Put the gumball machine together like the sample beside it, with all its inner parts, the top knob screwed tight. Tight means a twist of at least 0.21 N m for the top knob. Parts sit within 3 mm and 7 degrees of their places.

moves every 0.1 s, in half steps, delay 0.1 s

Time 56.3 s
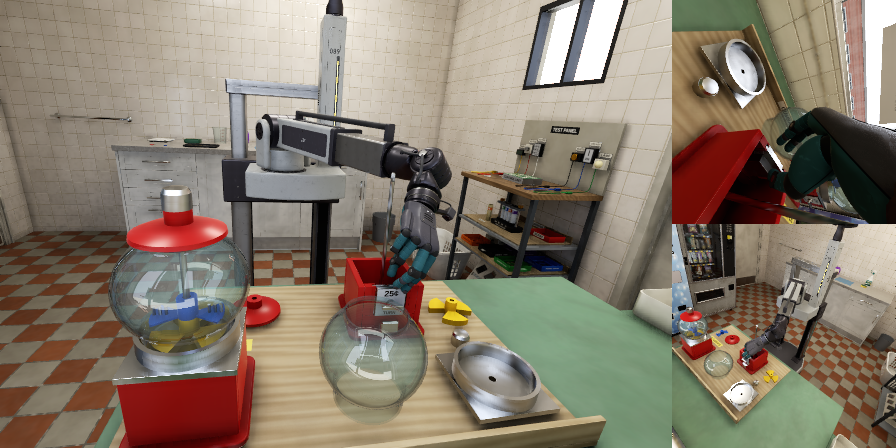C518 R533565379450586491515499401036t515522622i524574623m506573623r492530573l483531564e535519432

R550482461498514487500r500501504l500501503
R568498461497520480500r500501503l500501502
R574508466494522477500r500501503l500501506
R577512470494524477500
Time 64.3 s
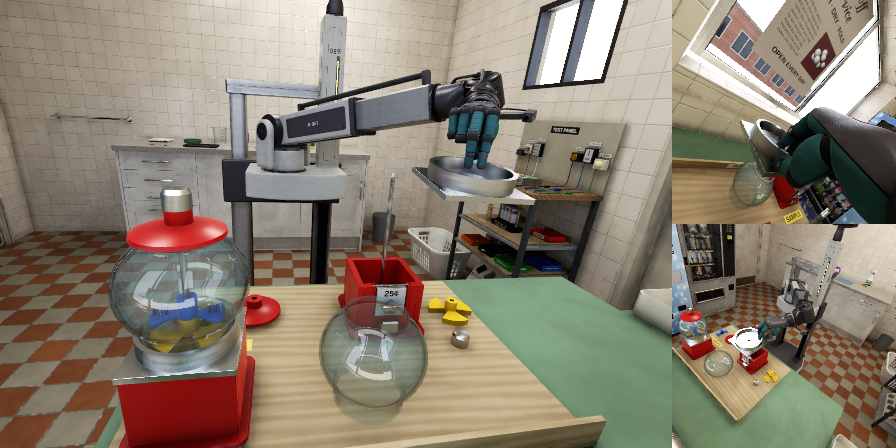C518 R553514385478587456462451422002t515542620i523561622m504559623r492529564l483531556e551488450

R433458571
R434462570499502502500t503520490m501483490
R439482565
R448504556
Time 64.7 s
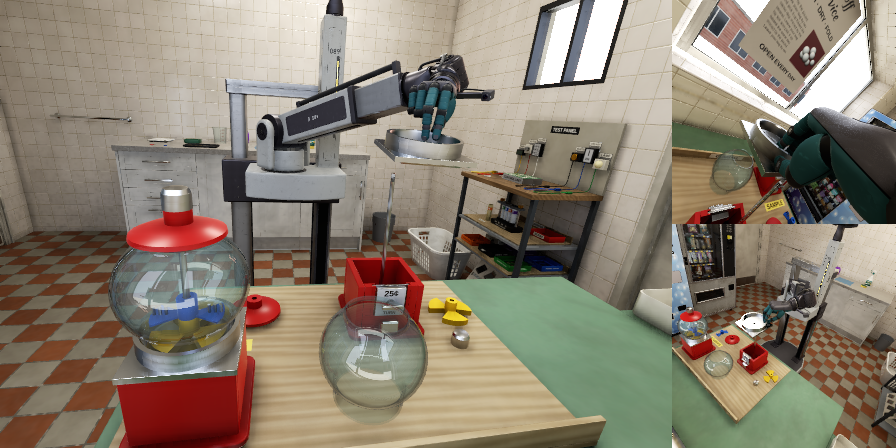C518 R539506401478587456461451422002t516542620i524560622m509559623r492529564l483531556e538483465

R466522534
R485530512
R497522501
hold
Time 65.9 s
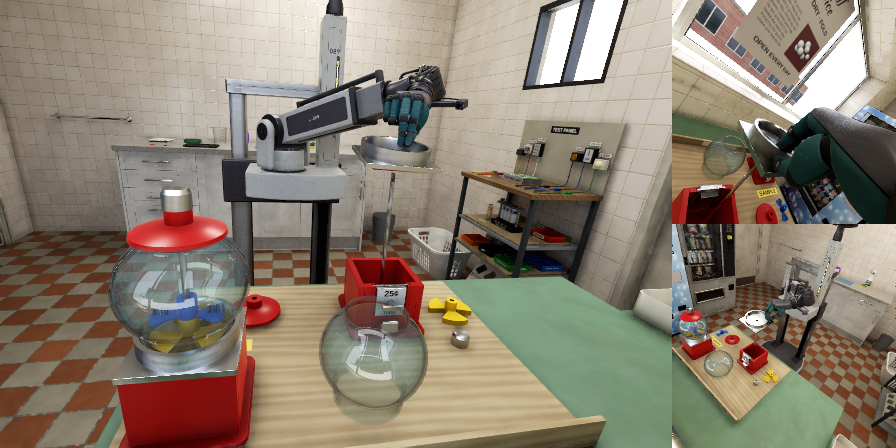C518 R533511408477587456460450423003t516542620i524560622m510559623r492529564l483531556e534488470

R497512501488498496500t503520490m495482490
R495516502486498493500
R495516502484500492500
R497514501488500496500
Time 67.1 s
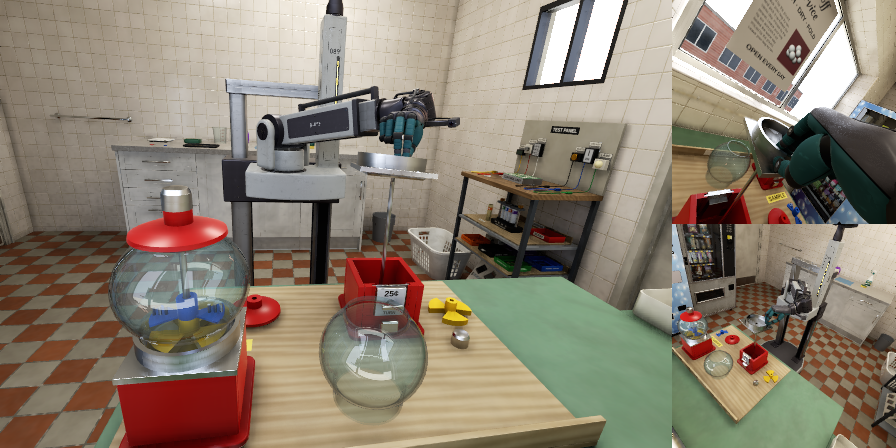C518 R533519409482582445458443429002t516541621i523559622m508557622r492529564l483531556e531498474

hold
hold
hold
Rt504522490i498489497
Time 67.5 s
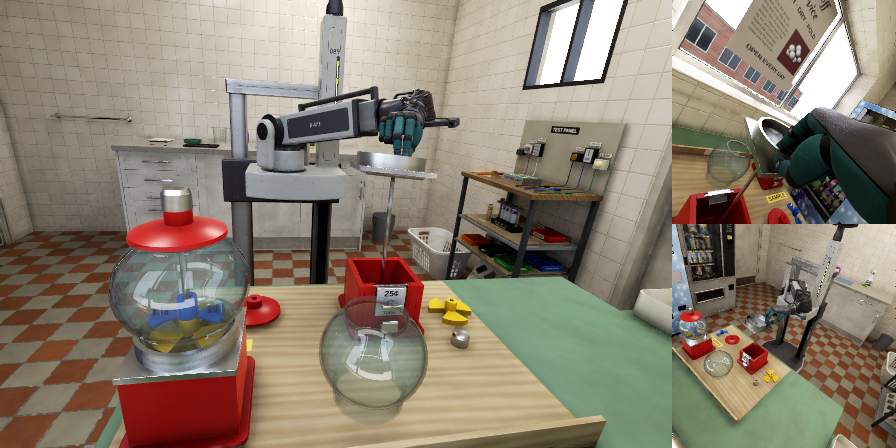C518 R532519409482582445458443429002t516541621i523559622m508557622r492529564l483531556e531498474

hold
hold
hold
R499492497
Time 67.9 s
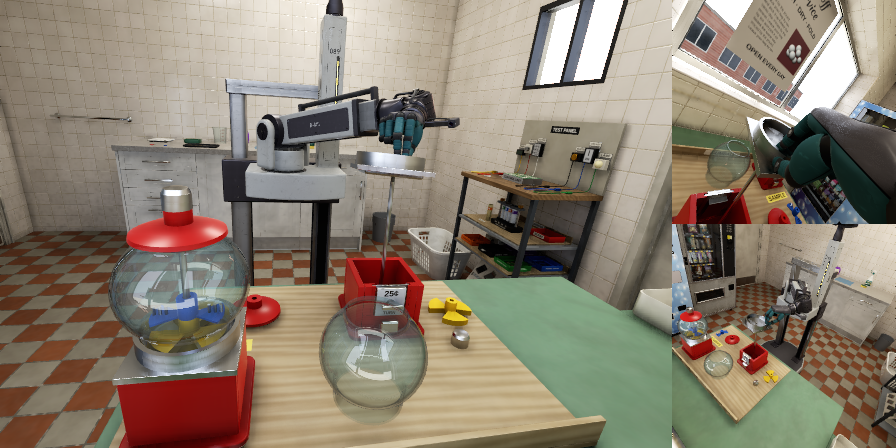C518 R532520408482582445458443429002t516540621i523558622m508557622r492529564l483531556e531498474

R499482497
R496480498501498498500
R496480498505494496500
R497482496509492496500
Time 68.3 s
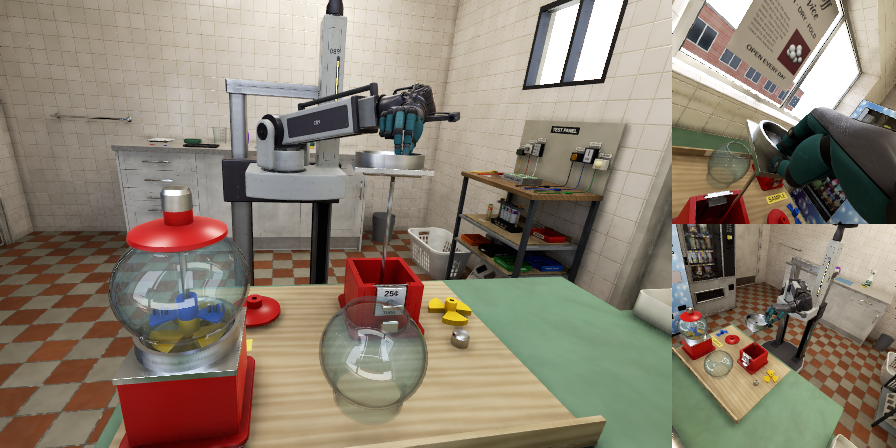C518 R532516408485583447458446427003t517540621i523559622m508557622r492529564l483531556e530494474

R497486496511490497500
R497488496509490496500t502523489i499489497m497485491
R497488496506492497500
R497492496504494497500
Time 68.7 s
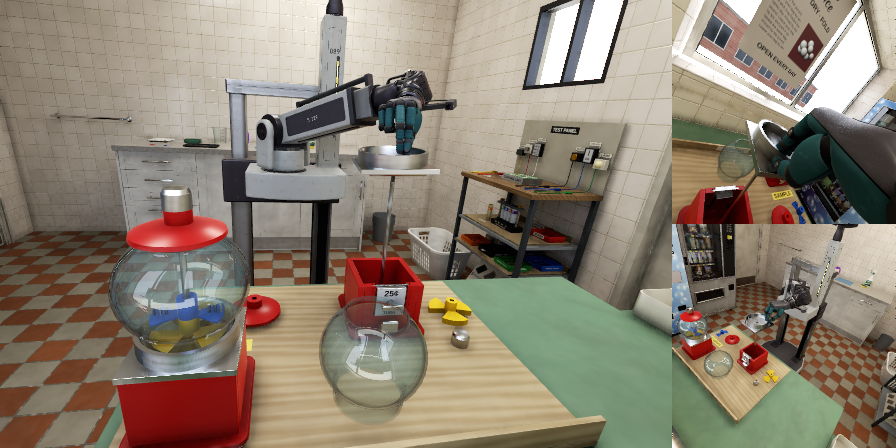C518 R533514408491588453462453420003t517540621i523559622m510556622r492529564l483531556e527489472

hold
R498498499
hold
hold
hold
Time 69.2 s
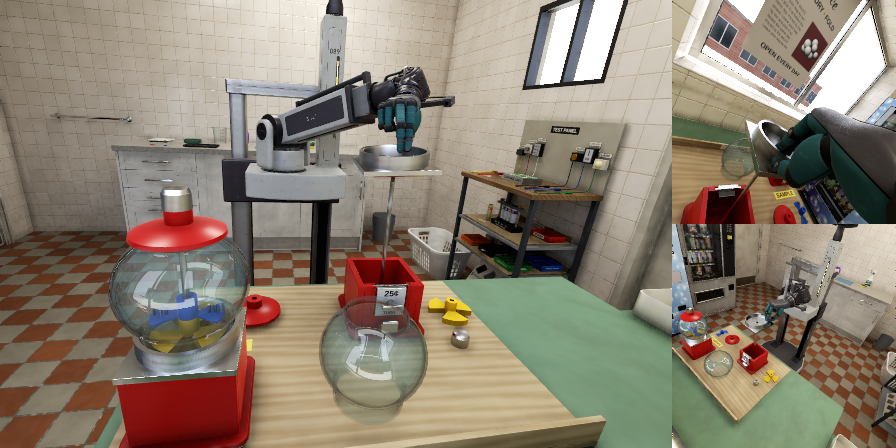C518 R533514408492588454463454419003t517540621i523559622m509557622r492529564l483531556e526489472

Rt501523489i499491497m496484490
hold
Rm498485491
Rm501488493
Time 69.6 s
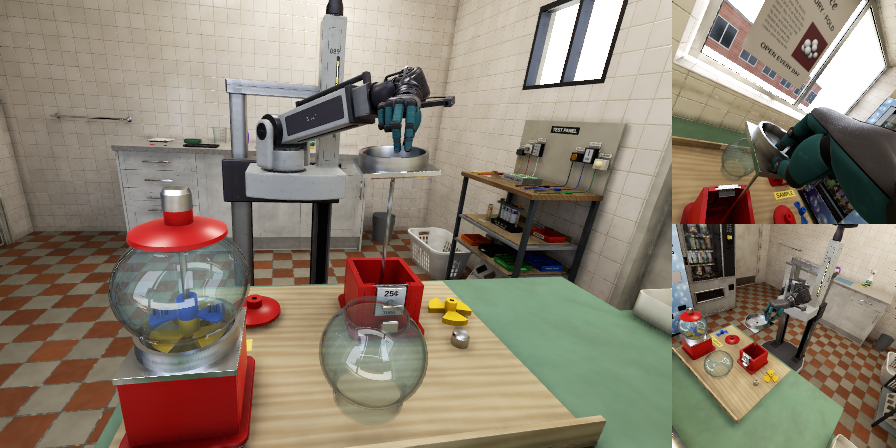C518 R533514408492588454463454419003t517539622i523559622m502555621r492529564l483531556e526489472

Rt501524488m503490495
R498500499495498504500
R498504499493494505500t500525487m502489494
R497506501492492507500m501487492
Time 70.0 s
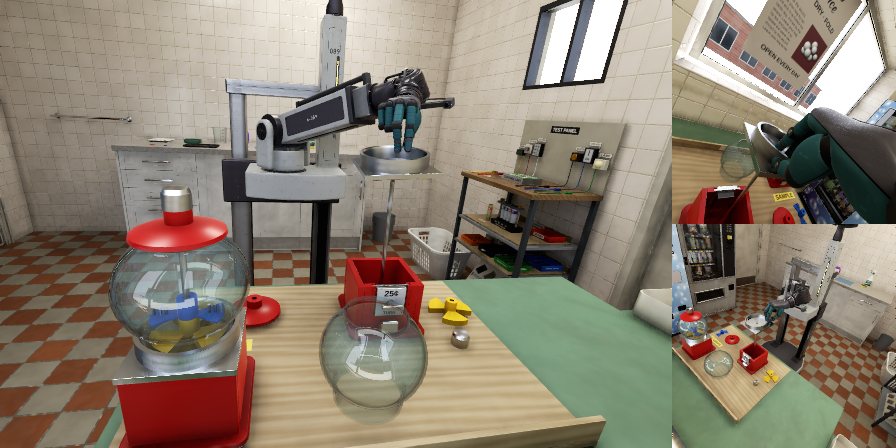C518 R533515408492587452465452420004t517539622i524559622m505557622r492529564l483531556e525490473

R496506500492494507500
R496506498493496505500
R498506499t500523488m498484491
R497504501
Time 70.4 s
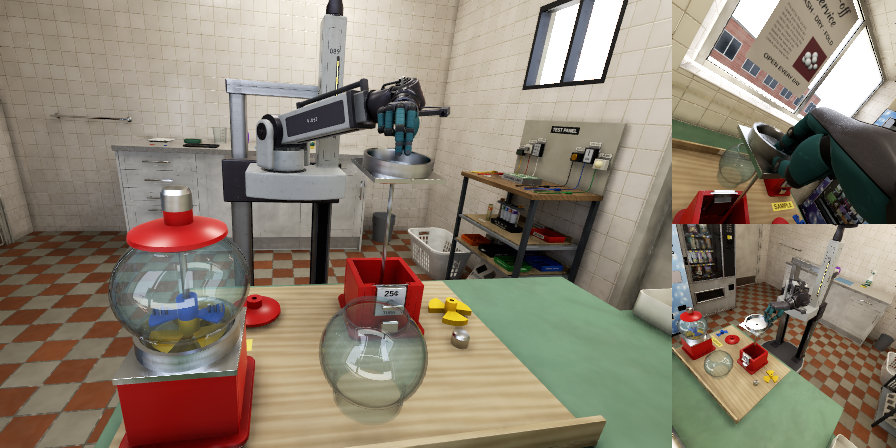C518 R532516408490585448470447421004t516540621i524559622m508558622r492529564l483531556e524494475

R497502501
R497502501
R496502498m495483490
R496500495
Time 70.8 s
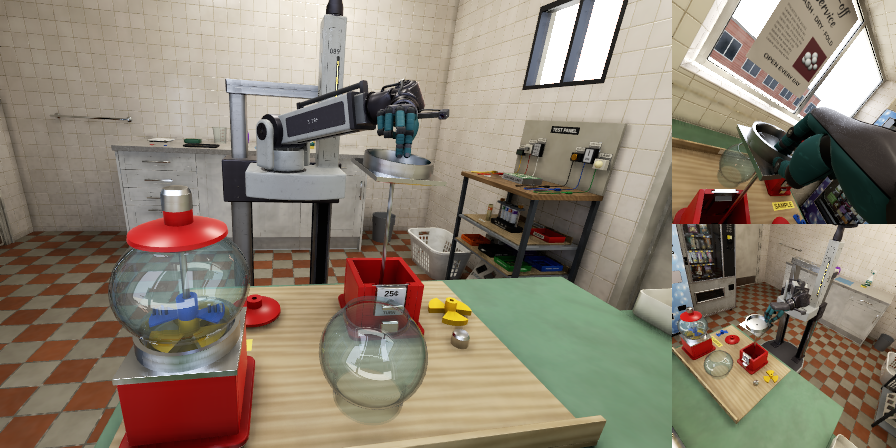C518 R532517408490585448470447421003t515540621i524558622m510558622r492529564l483531556e524495475

R496500495
R499500497
R502500496
Rt503523489i498492498
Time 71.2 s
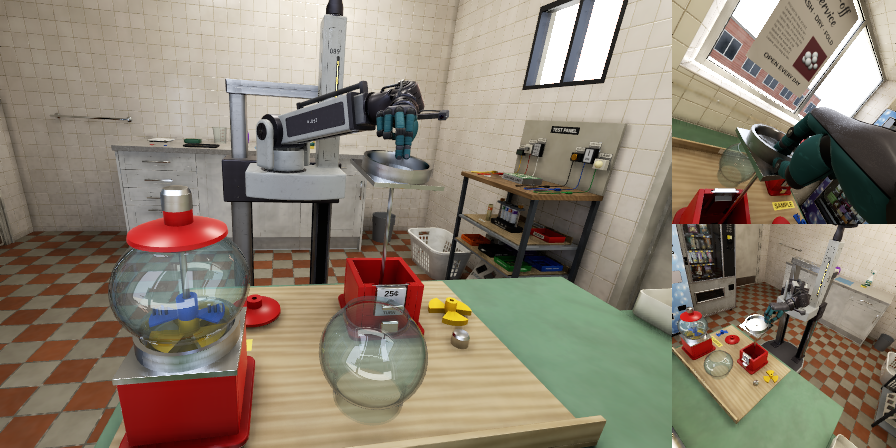C518 R532518408490585448470447421004t515539621i524558622m510558622r492529564l483531556e524495475

R500500500
hold
R496500498t503525488m495482490
R496498498
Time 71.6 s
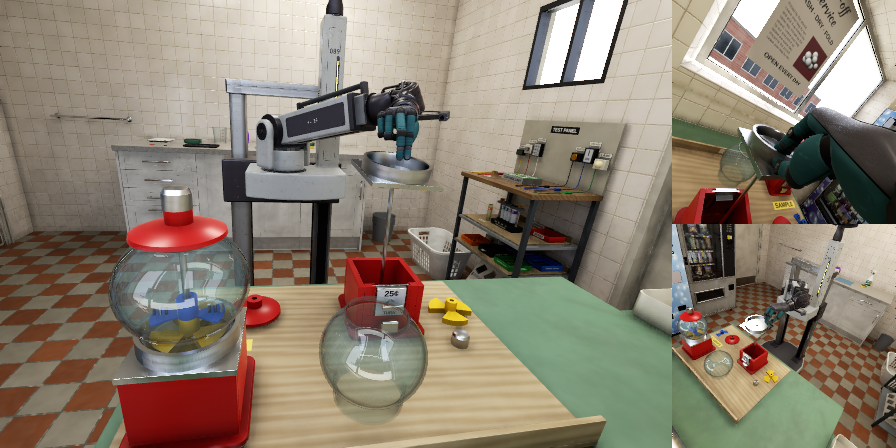C518 R532518408490585448470447421004t515539621i524558622m509558622r492529564l483531556e524495475

hold
Rt504524488m499484491
hold
hold
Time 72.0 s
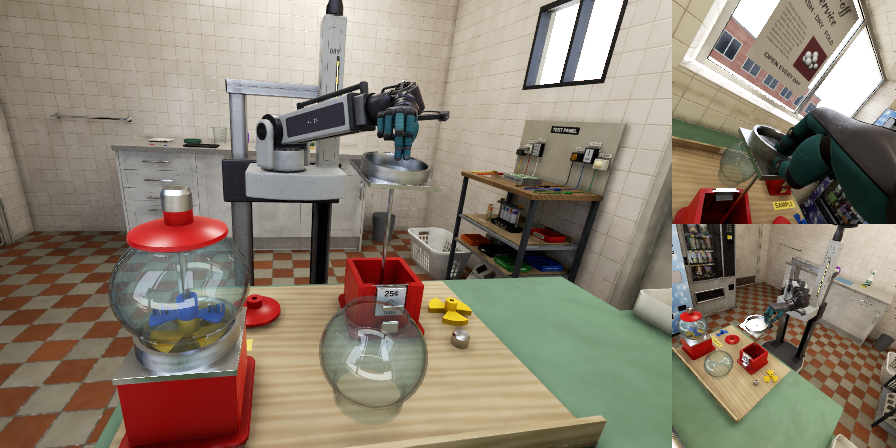C518 R532518408490585448470447421004t516539621i524558622m510558622r492529564l483531556e524495475

R505506496492502498500t503525488m495482490
R510518489485506494500
R514538487481508493500
R514560487482506491500t503526486m499487492
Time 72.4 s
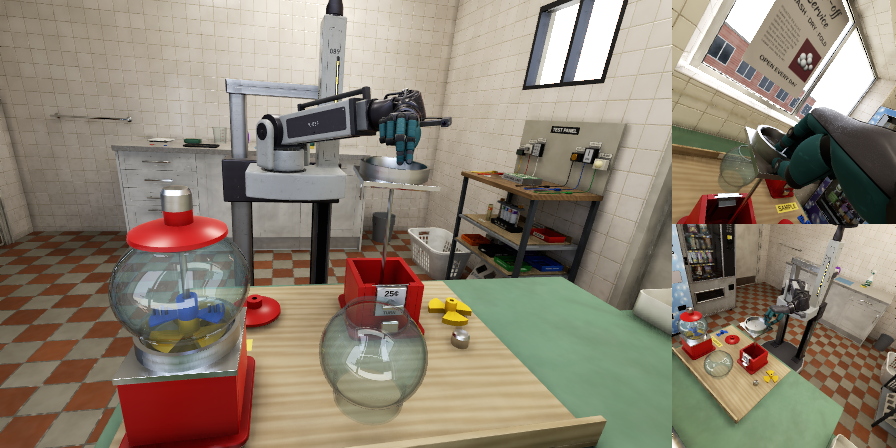C518 R535522407491580441465442427003t517539622i523558622m505554621r492529564l483531556e527502475

R506584489489504494500m500491494
R499602493496502498500
R496620495t501524487i498488496m499491497
R500502491497500501500
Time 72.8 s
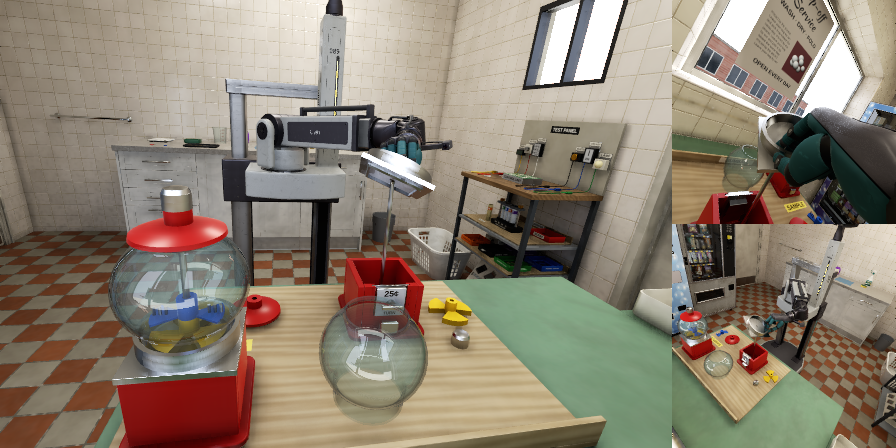C518 R536530406491576436463437431000t519545619i524562623m507558619r492529564l483531556e529511475

R501502494
hold
hold
hold
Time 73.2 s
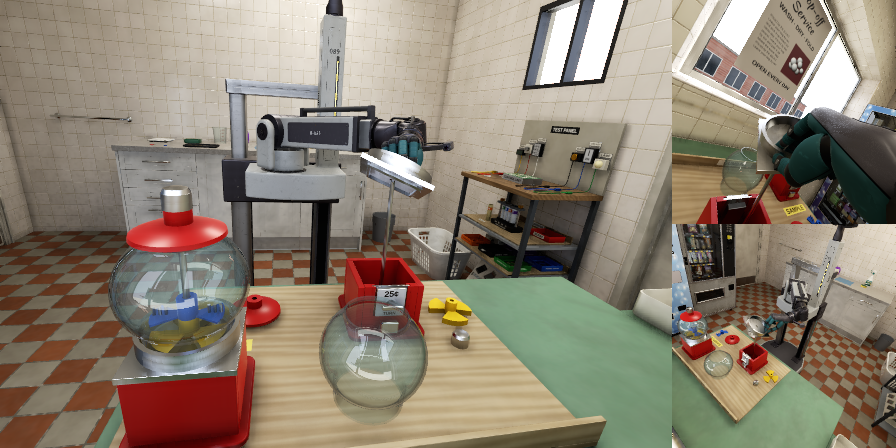C518 R536529406490575434463436433000t518544620i524561623m507557621r492529564l483531556e529511475

R497504496
R497502496
hold
R497500496504500497500
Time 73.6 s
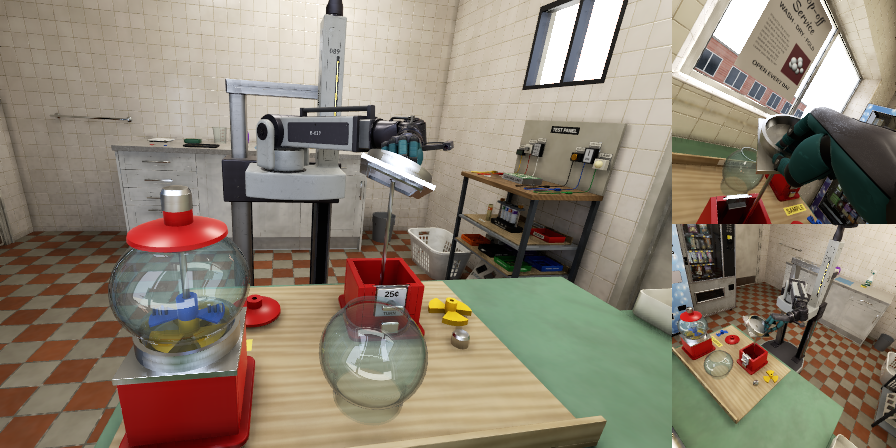C518 R536529406490575435463436432000t518543620i524561622m507557621r492529564l483531556e529511476

R497500496505500494500t501523487i498487496
R497498496506500492500
R500496496507502490500
R500494496508504489500
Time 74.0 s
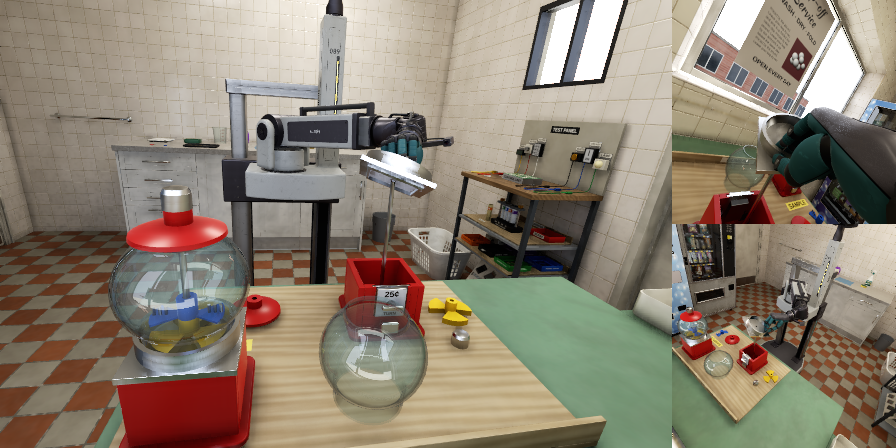C518 R536529406494578438459441430001t518543620i524561622m507557621r492529564l483531556e529508475

R498492495511504488500
R497492494512504486500
R498488495510502485500t500522488m498488494
R499486497506502488500
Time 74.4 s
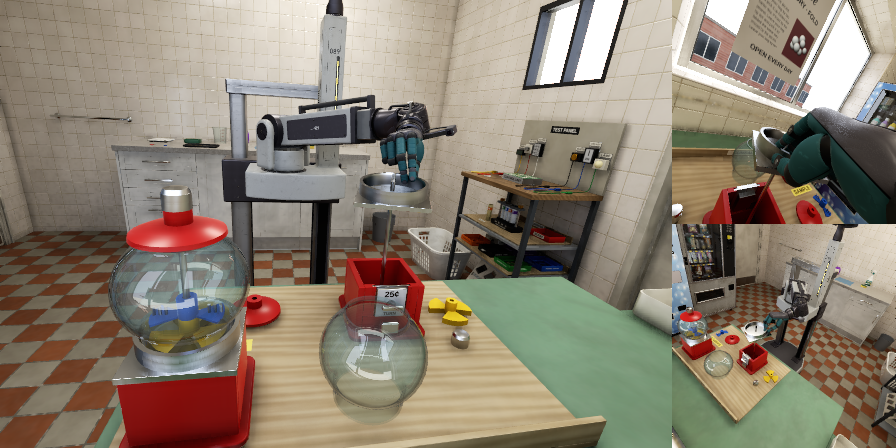C518 R537527405501583445452452427002t519543620i524563623m507557622r492529564l483531556e528503472

R499490497508504489500
R499490497507504490500
R499492497504502493500
R498494499t500522487i497484495m500487492
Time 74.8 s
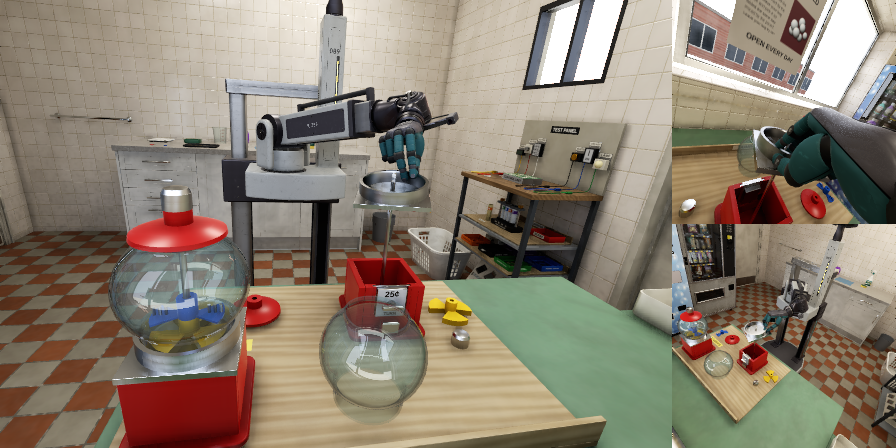C518 R537526405506586449446460426002t519543620i524563623m505557622r492529564l483531556e528499470

hold
R500496500500500500500
hold
hold
